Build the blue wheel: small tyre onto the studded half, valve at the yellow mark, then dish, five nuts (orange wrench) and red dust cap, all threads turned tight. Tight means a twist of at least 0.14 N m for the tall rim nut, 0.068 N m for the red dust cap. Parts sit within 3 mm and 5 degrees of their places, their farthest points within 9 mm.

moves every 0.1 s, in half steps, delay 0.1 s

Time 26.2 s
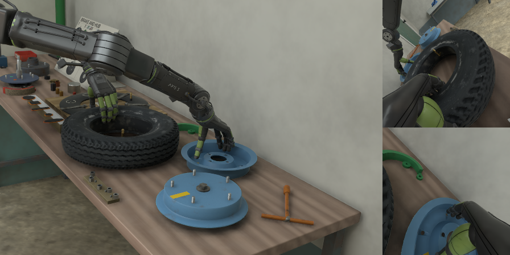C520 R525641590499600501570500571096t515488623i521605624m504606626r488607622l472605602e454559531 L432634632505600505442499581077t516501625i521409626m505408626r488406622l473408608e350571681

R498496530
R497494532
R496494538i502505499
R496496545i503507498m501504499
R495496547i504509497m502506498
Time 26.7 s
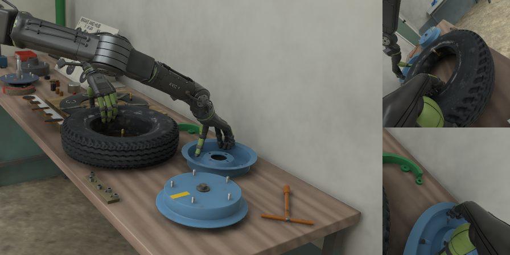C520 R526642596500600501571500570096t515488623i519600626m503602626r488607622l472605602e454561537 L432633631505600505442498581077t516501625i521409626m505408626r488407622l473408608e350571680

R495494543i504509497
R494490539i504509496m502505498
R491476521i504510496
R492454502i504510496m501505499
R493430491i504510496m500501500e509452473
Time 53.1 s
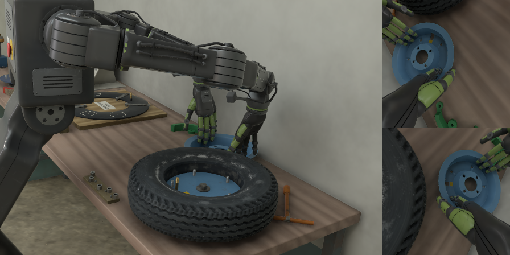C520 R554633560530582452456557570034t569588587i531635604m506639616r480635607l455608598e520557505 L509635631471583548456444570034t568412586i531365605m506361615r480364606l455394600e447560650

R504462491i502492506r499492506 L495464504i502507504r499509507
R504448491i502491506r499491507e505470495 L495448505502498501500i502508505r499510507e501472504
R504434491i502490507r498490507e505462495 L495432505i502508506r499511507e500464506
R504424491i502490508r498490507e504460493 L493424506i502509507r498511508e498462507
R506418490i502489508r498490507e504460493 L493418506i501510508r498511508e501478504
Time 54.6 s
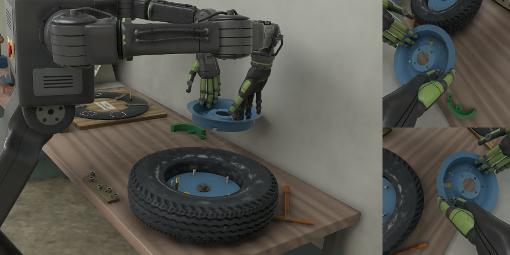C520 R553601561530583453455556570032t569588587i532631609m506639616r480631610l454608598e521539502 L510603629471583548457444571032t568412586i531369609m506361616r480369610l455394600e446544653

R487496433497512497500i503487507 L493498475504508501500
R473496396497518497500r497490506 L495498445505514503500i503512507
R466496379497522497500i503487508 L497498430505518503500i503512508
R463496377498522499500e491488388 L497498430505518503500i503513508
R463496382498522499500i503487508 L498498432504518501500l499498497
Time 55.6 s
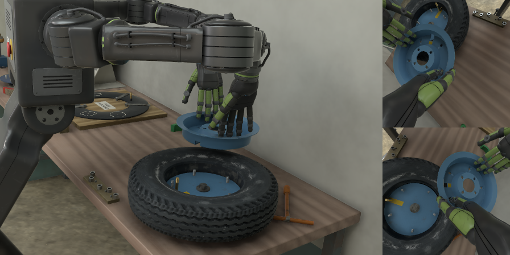C520 R535601519517583447477555580032t569588587i532631609m506639616r479632610l454609598e515536456 L512603597486583554478444580032t568412586i531369609m506361616r479369610l455394600e460545640

R457498392494522500500r496488507l499503497 L502500433504518501500e536500450
R456498394494522500500 L502500433506518500500i504515509e536498442
R454498395495522497500i504485509r496488506 L502498433506518500500
R454498395496522499500i504485509 L504500432506518498500i504516509
R454498397494522500500 L504500432506518498500
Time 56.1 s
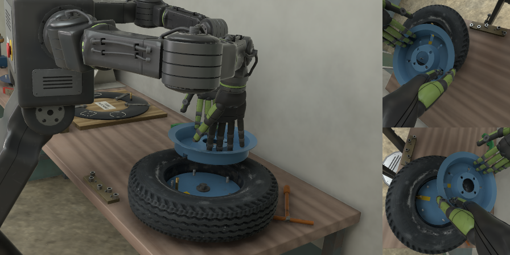C520 R523601494508583445492555583032t569588587i532631609m506639616r480631610l454609598e498540432 L514603574496583556492444583032t568412586i532369608m506361616r479369610l455394600e469545625

R456500402494522500500i503484509 L505502436506516500500i504517510
R462504417494518500500r496488507 L504506449506514500500
R472508437494514500500 L503508468506510498500
R485506463i503484509 L503506495i504518510r497512507
L502502514
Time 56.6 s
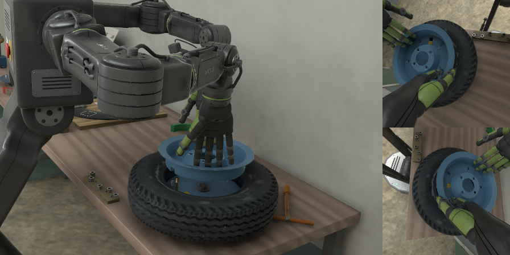C520 R513603474499583445505555583032t569588587i532630609m506639616r480631610l454609598e477546417 L515604554505583556504444583032t568412586i532369609m506361616r479369610l455394600e475546610

Li503519510
Rr495487508
R496498487
L499498519506500500500i504519510r497512507
R494502487496502499500 L499500519
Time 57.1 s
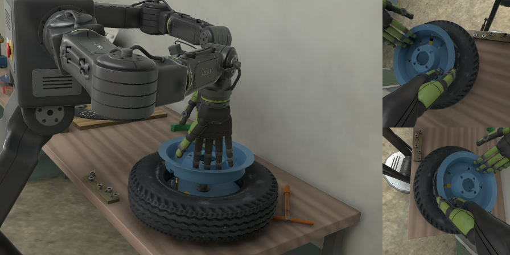C520 R512603473498583444505556583032t569588587i532630609m506639616r480631610l454609598e476546417 L516605553505583555504445583032t568412586i532370609m506361616r479370611l455394600e476547609

R492510488499504498500 L500502521510500499500
R491518490500504500500i504484508 L500508523
R493522490 L500514523510500499500
R495524489 L500520523i503519510
R496526487496502499500 L500522521
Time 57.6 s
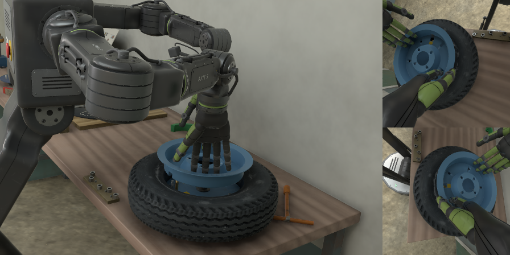C520 R511606473498584446506554584031t569588587i532629609m506639616r479631611l454609598e475546416 L516607553506582557505443582032t568412586i532370609m506361616r479370611l455394600e476547608

R496526487 L500524521
R496526487 L500524521r497511506e498522501
R496522487 L500520521e498522501
L500510523i503520511e498516501
Rr495487507 L500502521e500502500
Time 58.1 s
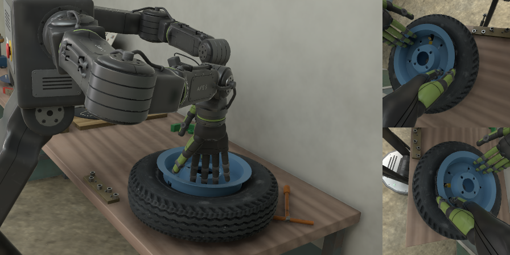C520 R511613473498585447507553584031t569588587i532629609m506639616r479631611l454609598e475547416 L516613553506582557506443582032t568412586i532370609m506361616r479370611l455394600e476552608

Ri503485509 L500502521508500498500
Lr496510506
hold
R496504487494502500500 Lr496509505
R496508487495502495500 L500506521509498493500
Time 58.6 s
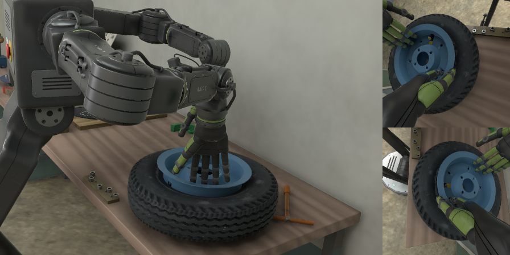C520 R511613473498585447507553585031t569588587i532629610m506639616r479630611l454609598e475547416 L516613553506582556506443582031t568412586i532371610m506361616r479370611l455394600e475553608

R496514487494502493500 L500510521510498491500r496509505
R498516484494502493500 L500514521510500491500i503518510r496508505
R498520484i503486508 L500518521i503518509
R500526484r495489506 L502522522r497507504e498518499
R498530484i503487507 L502526522i503517509e497524497
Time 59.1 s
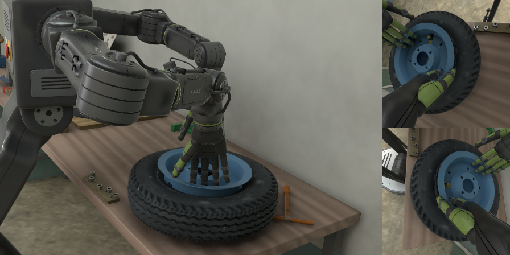C520 R511616474503586449509551586031t569588587i532628611m506639616r479629611l454609598e473547415 L516615553510582556503443582031t568412586i532372610m506361616r478371612l455394600e475554609

R498530484 L500530523r498506504e497526497
R495526483i502488507r496489506 L500528521r499505503e497522497
R495518483r497490506l500501499 Li502516508
Ri502489506l500502497 Ll500498498
Ri502490506r498490506l500502497 Lr500505503l499495496
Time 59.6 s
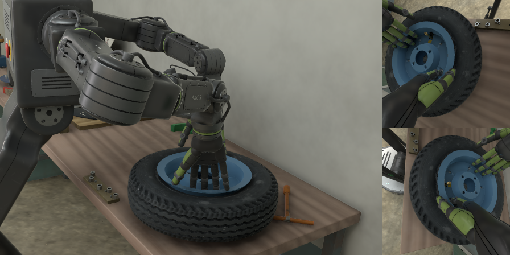C520 R512620474503586449509550586031t569588587i533628611m506639616r477630611l454609598e474547416 L516619553510582556502444582031t568412586i533372610m506361616r477371611l455394600e474559608

Rl500504496 Li502515508l499494495
R497506482l500503496 Lr501505503l499494494
R497502482i501491506l500504494 L497502519i501515508l499495494
R497500482r499490506l499504494 L497500519i501514508m500501500r501504503l499495493
R497502482490502501500i501490506l499506492 Ll499495494
Rr499489507l499500500 L497502518508498500500r501505504l499499498
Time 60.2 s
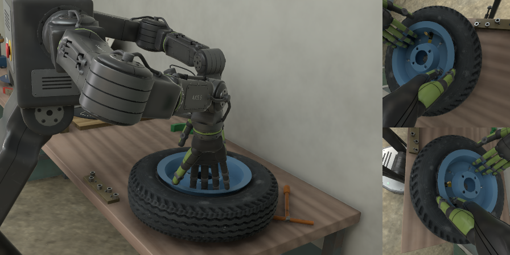C520 R512620473502586448509551585032t569588587i533630610m506639616r478631610l454612594e474547416 L516619553510582556502443582031t568412586i533371609m506361616r478370610l454388596e474559609

R495504483l501497504 L496504516i500515509l500503502
R497506482 L497504513l501504504
R499506482i500489507r499488508l501497503 L499504513r501506504
R499506482 L500506515
R500506484 L502506516r502505503
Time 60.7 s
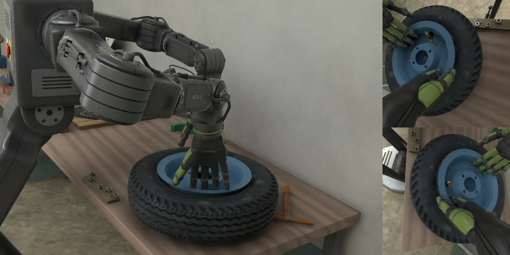C520 R512620473503585448509552585032t569588587i533630609m506639616r479632609l454611595e474547416 L516619553510582557501443582030t568412586i533371610m506362616r478370611l454390596e474559608

R500508484r499487509 L501506518i499513508
R500510485 L501508518
R498514486i499489507r499486509 L499514519
R498522484i499489507 L499520517i499513508r500504503
R497524482 L499522517i499513508
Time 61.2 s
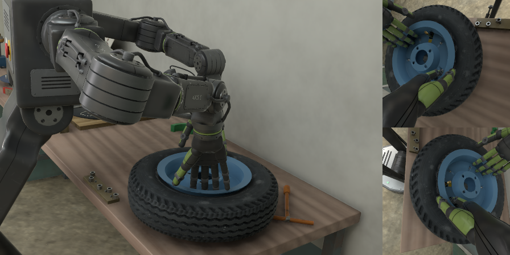C520 R512620473503586448509551585031t569588587i533629610m506638616r479631611l454610596e474547416 L516620553510582556501443582031t568412586i533371610m506362615r480370611l454390596e474560608

R497518482 Lm500499500
Rm500501499r499487507 Li499513508
L498506515
Ri499490507
R495504489489506505500i499491507m500501500 L501504510507502504500
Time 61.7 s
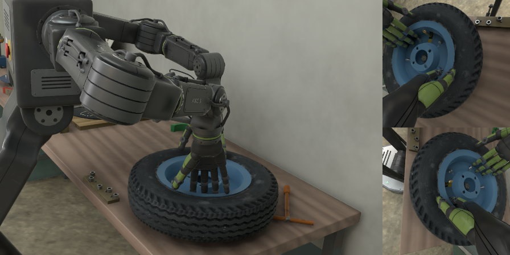C520 R512622473504586449509551586031t569588587i533629610m505638616r479630610l454610596e474547416 L516622553510582556501443582031t568412586i532371610m505361616r479369610l454390596e474561608

R490496503485510513500m501502500 L508500500505508511500
R488496508486510516500i499491506m500501500 L513500494504508513500i499512507
R490504503m500499500r500489506 L507508496505506509500
R493514496i501495502r501491505 L501514502i499507504r500498499l499498498
R492518494i501498500r501493505l502503499 L497518503i500504502r499496497l499497498
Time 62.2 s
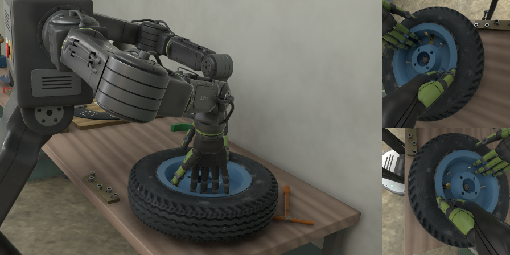C520 R511621475496584446511554583029t569588587i531624614m506639616r478626613l453608597e479546418 L518622551508583555508444583028t568412586i531377614m506361616r480374614l455392597e475561604

R494518493i501499499r501494504l502504498 L497518505i500502501
Ri502501499r501495503 L497518505i500501500l500496498
R496516493i502502499r501496502l503505497 Li501499499l501496497
Ri501503499r500497502l503506497 Li501498499
Ri501503498r500497502l504506497 Li501497498
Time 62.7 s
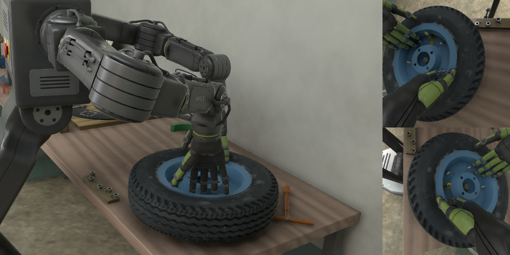C520 R511622475498585447512553584029t569588587i532625613m506639615r480627613l453608597e478547418 L518623552509584554507446584028t568412586i531376613m506361616r479370611l453391596e475562605

R496514501i501503498r500498501l504506496 L498514499i501497498
R496512509i500504497r500498501 L497512490i500496497l502496498
R497512518i500505496 L496512485
R498510523i500507495r499500500 L494510479i500496497
R498502523491498511500i500511493r499503498 L493504477i500493496l502494496
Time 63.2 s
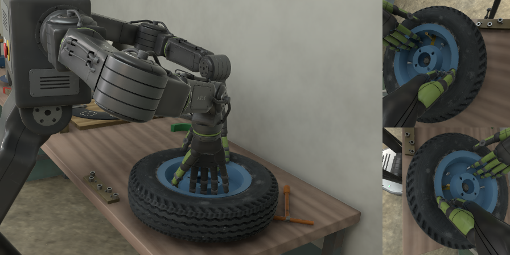C520 R511622477497584446513554583027t569588587i532620615m506639615r480626614l454610596e480547418 L518622550509583555506445583028t568412586i532377614m506361616r479370611l453392597e475562604

R498490521i500515491r500504497 L495490481i500489493l502496498
R501464518i501519488r500504498 L494462487i501485490l500501500
R498426515i502522485r500502499l499499501 L491424490i501483488m500499499l499503502
R493410519i501510492l498497502 L488406508500496500500i501495496l499503502e504450513
R490424530504500501500i500497502 L480416531497490497500i500502502e497454542
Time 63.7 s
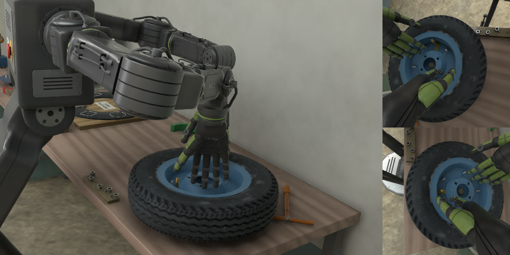C520 R511612480494582444509557582035t569588587i532637604m505639615r479630611l456613594e484546421 L518612547507582557509443582033t568412586i532366606m505361616r479370611l455389595e476558600

R490452553508500500500i499493506l498497502 L475442557493482496500i500504504l500501501e487466572
R488478576515500500500e539482528 L466466580490474494500i500503503e474480599
R484496592516500500500i500497502 L462480594488468493500
R482502597518502499500 L459484599485466492500
R480506597520500498500 L457486597485468492500
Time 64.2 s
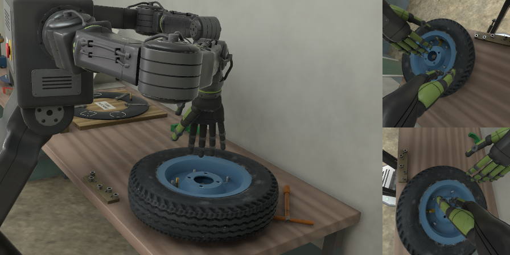C520 R509604498495588453510547588032t569588587i532630610m505639615r479630611l454610596e492541427 L510601565500587550488451586032t568412586i532370610m505361615r479370611l454390596e471550622

R482504597520500498500 L456484595487468491500
R481504595520500498500 L458486595488468493500
R482504597520500498500e548494561 L459484597486468494500
R482506597520500498500e547496564 L459486597485468492500e399502583
R482506597520500497500e544500569 L457486597487468491500
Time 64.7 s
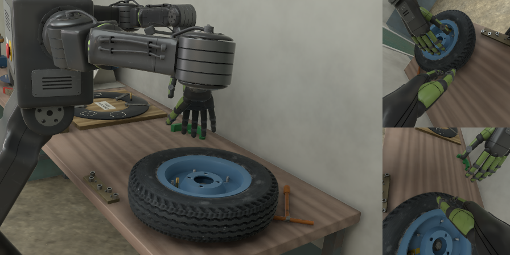C520 R505606525496595469510531595032t569588587i532630609m505639615r479630611l454610596e506540441 L499597591494593536459465584032t568412586i532370610m505361615r479370611l454390596e450553649

R482504599522500496500 L457484597487466491500
R482506597520500498500 L457486597486466494500
R483506594520500498500 L458486595485468492500
R483506596520500498500 L460484594485468492500
R483506594520500498500 L458486595485468492500
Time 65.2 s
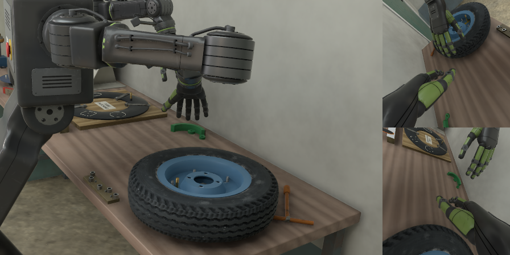C520 R501608552499599487511513599032t569588587i532630609m505639615r479630611l454610596e517542460 L489594617493597521433480571032t568412586i532370610m505361615r479370611l454390596e419553665

R483504594520500498500e518522572 L460486594487468491500
R486504577518500497500e512520559 L458486595487468491500
R492502538 L458484595485468492500
L460484594485468492500
L461484592487468491500
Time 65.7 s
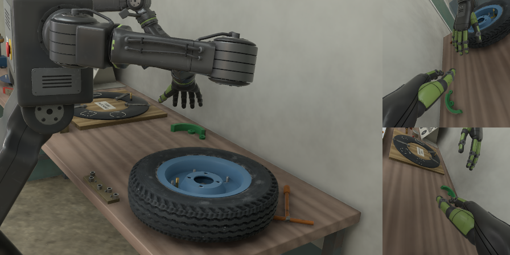C520 R499609571500600499511500599032t569588587i532630609m505639615r479630611l454610596e521547476 L478591643497600506413494550032t568412586i532370610m505361615r479370611l454390596e389549668

R501498496 L467486574490474493500
L482492538495486497500
hold
hold
hold
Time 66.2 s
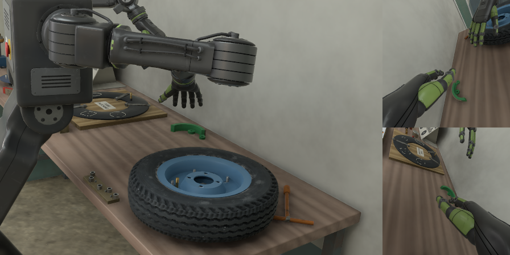C520 R499609571500600500511500599032t569588587i532630609m505639615r479630611l454610596e521547476 L473589656500600500407500536032t568412586i532370610m505361615r479370611l454390596e376546665

hold
hold
R500498494 L496498495
L498498494
hold
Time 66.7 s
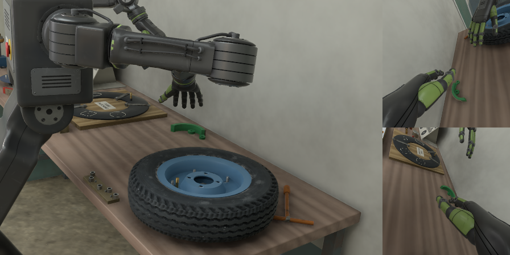C520 R499609571501600500511500599032t569588587i532630609m505639615r479630611l454610596e521547476 L473589655500600500407500536032t568412586i532370610m505361615r479370611l454390596e376546665

R499498496
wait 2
Rt502495503i498498502m500497502
Rt505473518i493492507m499470512r502486507l501497502
Rt490440534i488484511m499428502r506446509l507477508
Rt455415534i488479512m500416471r510416480l519441497
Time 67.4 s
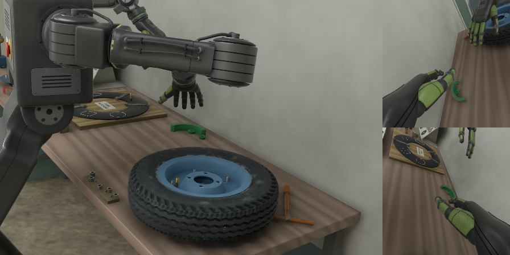C520 R499609570500600500511500599034t572581591i530627612m505631620r479627613l454609597e521547475 L473589655500600500407500536032t568412586i532370610m505361615r479370611l454390596e376546665

Rt444427519i491483508m501439449r509429452l523435469
Rt456458505i494491504m502475458r505465451l514456458
Rt480481496i497497501l508487467
Rt493493497m501499494r500499493
Rt497496499m500500498r500500495l501500495
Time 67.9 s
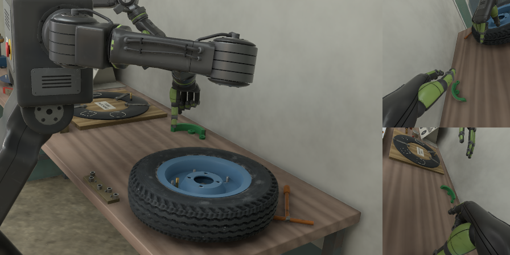C520 R499609570500600500511500599068t518491624i515606624m506543576r490540571l478538565e521547475 L473589655500600500407500536032t568412586i532370610m505361615r479370611l454390596e376546665

Rl501500498 B497498502
Rr500500498 B491492508
Rr500500499 B482484515
B474476522
B467468528
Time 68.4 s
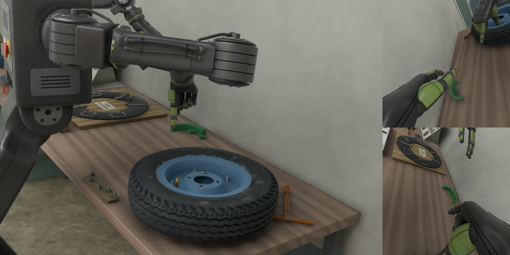C520 R497610569500600499509501600072t515488623i515606624m506543575r490540567l479539560e520547473 L469590653500600500406500534032t568412586i532370610m505361615r479370611l454390596e371546660

B461462533
B457459537
B454456539
B452453542
R499500498 B453454541
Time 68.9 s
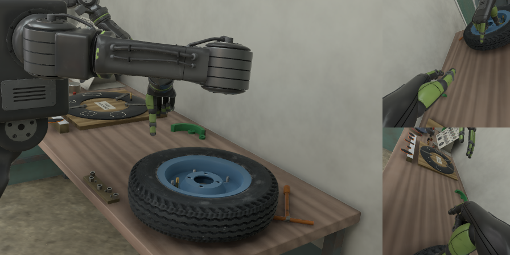C520 R481609551501600500496500600072t515487623i515606624m506543575r490540566l479539560e517547460 L443589631500600500403500522032t568412586i532370610m505361615r479370611l454390596e346546627

B454455541
B456457539
B459461535
B465467530
B471473524
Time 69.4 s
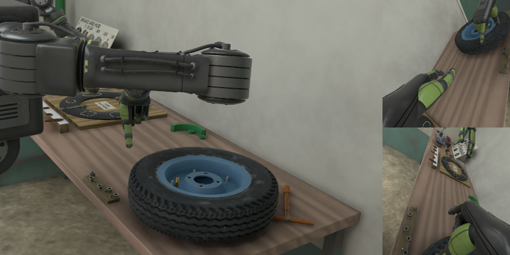C520 R467609529501600500482500598072t515487623i515606624m506543575r490540566l479539560e515547445 L417589602500600500400500508032t568412586i532370610m505361615r479370611l454390596e322546585

B479480518
B488488511
B495495505
hold
hold
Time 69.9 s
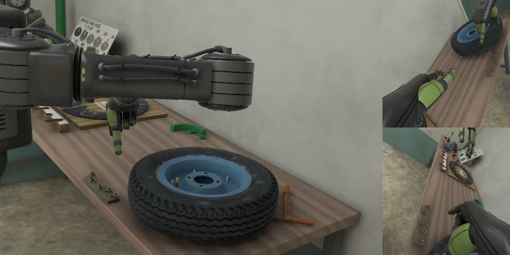C520 R462609519501600500476500597072t515487623i515606624m506543575r490540566l479539560e515548438 L408589589500600501400500502032t568412586i532370610m505361615r479370611l454390596e314546566

hold
hold
hold
hold
hold
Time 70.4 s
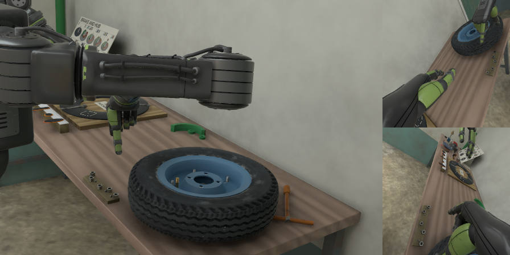C520 R462609520501600500476500597072t515487623i515606624m506543575r490540566l479539560e515547438 L408589590500600500400500502032t568412586i532370610m505361615r479370611l454390596e314546567

hold
hold
R496524501500490500500t500509502i500494502
R493548506500478500500t500514502i500488502
R492560508500474500500t500514501i500488501
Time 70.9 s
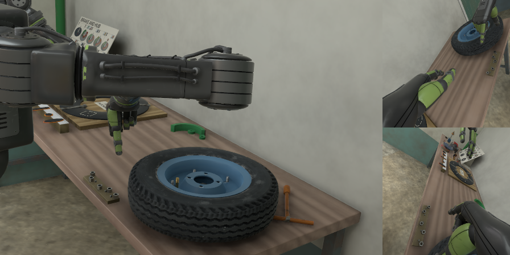C520 R461611521501600500473500596070t515489623i515605624m506543575r490540566l479539560e515548439 L408589590500600500400500502032t568412586i532370610m505361615r479370611l454390596e314546567

R490558509502474501500i500489500
R490558509502474501500t500505500i500490500
R492558508502472499500i500488500
R492558508500472500500t500502498i500489500
R491556507500476500500t500508499i500489500
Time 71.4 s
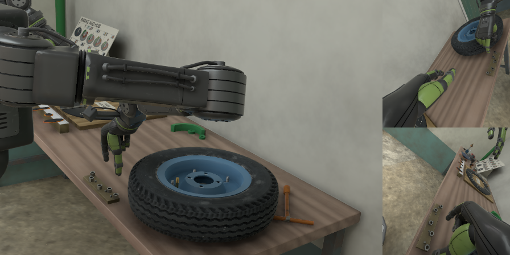C520 R459628524500600500450500587045t515504625i515585626m506543575r490540566l479539560e513555445 L408589590500600500400500502032t568412586i532370610m505361615r479370611l454390596e314546567

R495532505502486499500t500510500i500488500e491510521
R498510501t500511500i500488500e497496511
Rt500511500i500494500e499496504
Rt500510500i500495500
Rt500510500
